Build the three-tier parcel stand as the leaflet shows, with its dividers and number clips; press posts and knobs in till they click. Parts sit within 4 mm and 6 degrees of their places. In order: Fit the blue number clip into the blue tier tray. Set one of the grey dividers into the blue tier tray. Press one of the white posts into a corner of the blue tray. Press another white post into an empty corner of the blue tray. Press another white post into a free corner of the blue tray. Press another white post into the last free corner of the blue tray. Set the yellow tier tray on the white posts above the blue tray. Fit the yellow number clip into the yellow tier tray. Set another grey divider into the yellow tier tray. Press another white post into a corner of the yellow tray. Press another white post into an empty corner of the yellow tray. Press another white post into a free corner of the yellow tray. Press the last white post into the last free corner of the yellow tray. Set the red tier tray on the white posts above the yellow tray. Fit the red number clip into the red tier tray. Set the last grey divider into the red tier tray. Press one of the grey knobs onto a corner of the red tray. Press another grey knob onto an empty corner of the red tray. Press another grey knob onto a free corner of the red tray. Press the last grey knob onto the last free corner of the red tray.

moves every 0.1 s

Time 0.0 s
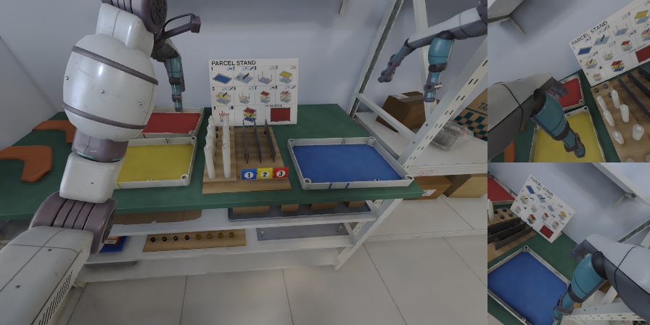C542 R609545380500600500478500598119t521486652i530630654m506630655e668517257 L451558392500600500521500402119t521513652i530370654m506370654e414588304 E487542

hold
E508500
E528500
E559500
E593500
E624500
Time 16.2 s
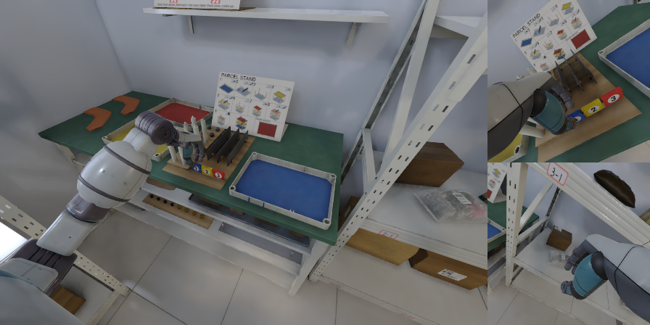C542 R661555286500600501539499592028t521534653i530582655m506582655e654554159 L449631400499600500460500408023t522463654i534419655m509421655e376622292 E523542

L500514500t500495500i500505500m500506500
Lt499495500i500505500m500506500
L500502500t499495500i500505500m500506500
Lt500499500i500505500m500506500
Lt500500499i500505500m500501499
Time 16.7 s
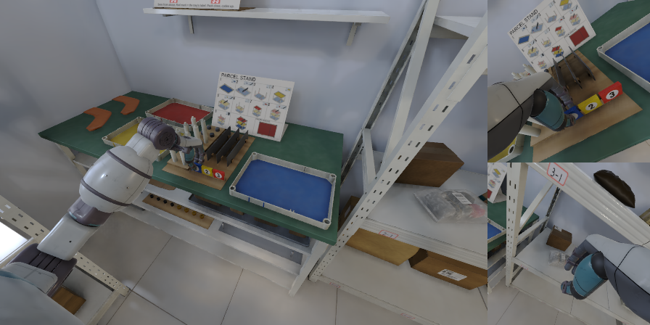C542 R661555286500600501540499592028t521534653i530582655m506582655e654554159 L449636400499600501460500408009t521457654i534427655m509429655e376623291 E523542

Li500506500
L500500500i500506500
L500496500t500492498i499502499m500504499
L500490500t502483495i498505497m500508497
L500480500t503475492i497509495m499511495
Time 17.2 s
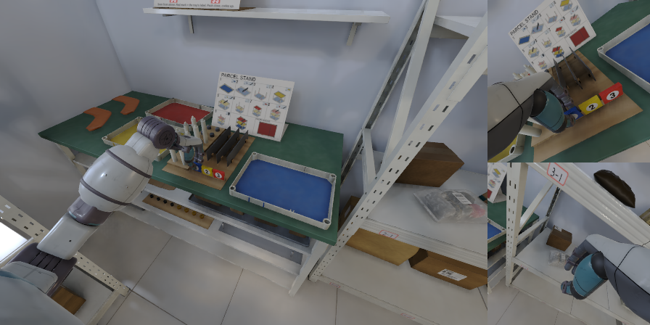C542 R661555286500600501539499592028t521534653i530582655m506582655e654554159 L449635400499600501460500408006t521458653i534431655m509431654e376623291 E523542

L501472499t503475491i498511495m499511494
L508468495t502477492
L517470488e507497512
L532478478
L543487471500501499500i497511496
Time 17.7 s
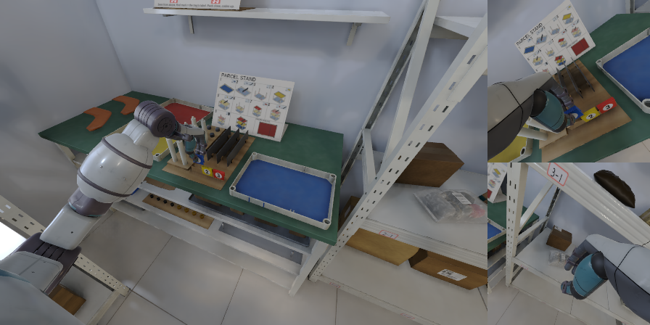C542 R661555286500600501540499592028t521534653i530582655m506582655e654554159 L454622397499600501460501408004t522456653i534431654m509431654e378621297 E523542

L549497467
L549503467501501500500
L550507466
L550507466501501499500
L550507467
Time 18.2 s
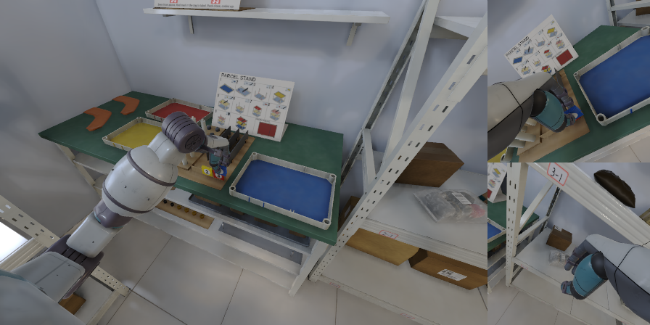C542 R661555286500600501540499592028t521534653i530582655m506582655e654554159 L480622379500600503459503409004t522456653i534431655m509431654e389628298 E523542

L549508466
L549508467500501499500
L548507468
L542506472
L535505476501501500500
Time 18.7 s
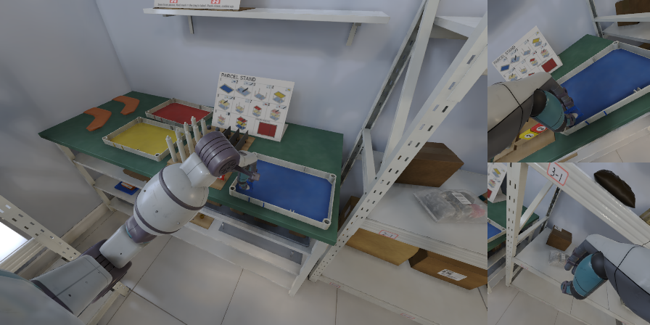C542 R661555286500600501540499592028t521534653i530582655m506582655e654554159 L502625364501600503458504409004t522456653i534431655m509431654e405636298 E523542

L525504483
L516503488
L508501494
hold
hold
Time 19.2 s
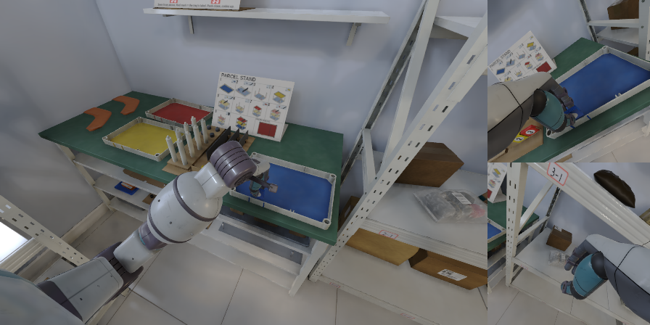C542 R661555286500600501539499592028t521534653i530582655m506582655e654554159 L511626357501600504458504410004t522456653i534431655m509431654e411638298 E523542

hold
hold
L500508500499501500500
L500515500499502501500
L500517500
L500513501
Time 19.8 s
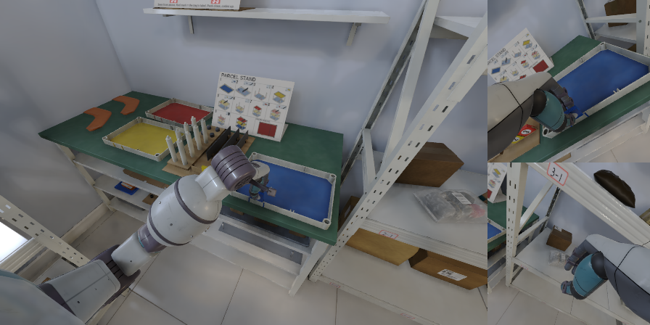C542 R661555286500600501539499592028t521534653i530582655m506582655e654554159 L511631357500600503456503410004t522456653i534431655m509431654e410639296 E523542

L501510501
L501507502
L501507501
L500508500m498512494
L500509500
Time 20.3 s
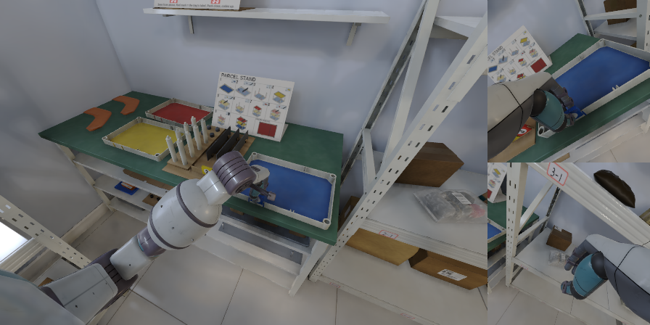C542 R661555286500600501539499592028t521534653i530582655m506582655e654554159 L511636357500600503456503410004t521456653i534431655m509431654e408640293 E523542

L500508500
hold
hold
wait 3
Lt501489497i499506498m500506498
Lt499500500i500501500m500501500
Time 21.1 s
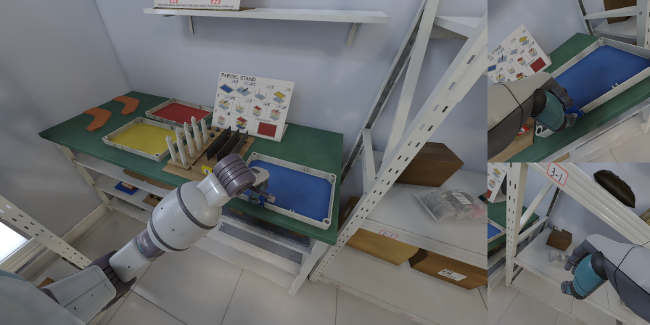C542 R661555286500600501540499592028t521534653i530582655m506582655e654554159 L512637357500600503456503410005t521456653i534431655m508431654e408640292 E523542

Lt500501500i500499500m500499500
hold
Lt500500499i500499500m500499500
Li500499500m500499500
Lt500504500i500494500m500495500
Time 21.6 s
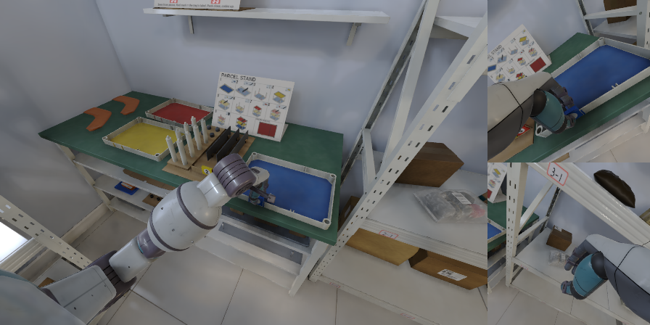C542 R661555286500600501540499592028t521534653i530582655m506582655e654554159 L512637357500600503456503410009t521458653i534428655m508429655e408640292 E523542

Lt500509500i500490499m500490499
Lt500509500i500490500m500490500
Lt500505500i500494500
Lt500501500m501497500
Lm501499500
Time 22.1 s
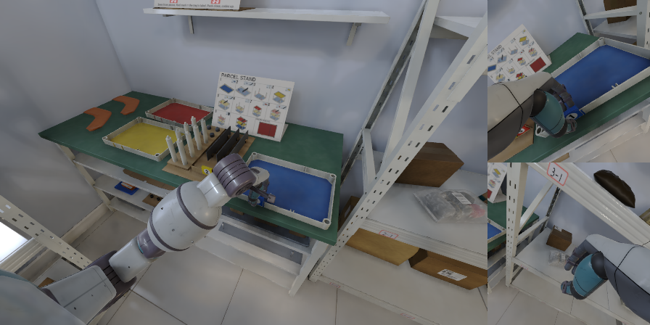C542 R661555286500600501539499592028t521534653i530582655m506582655e654554159 L512637357500600503456503410029t521467653i534418655m509418654e408640292 E523542

hold
hold
hold
L500499500
L500493500
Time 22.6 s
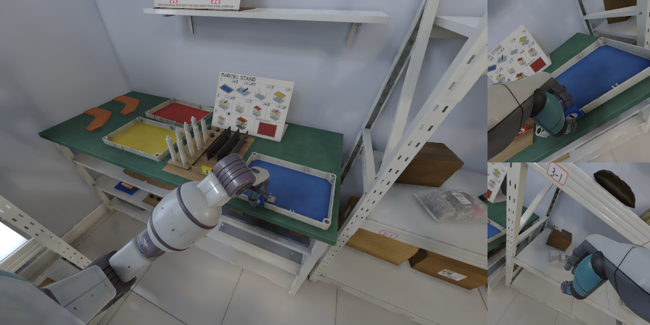C542 R661555286500600501540499592028t521534653i530582655m506582655e654554159 L512637357500600503456503410029t521467653i534418655m509418654e408640292 E523542

L499482500
L498476507501503500500
L496476518501510501500
L494482528502516502500
L492488534502519501500
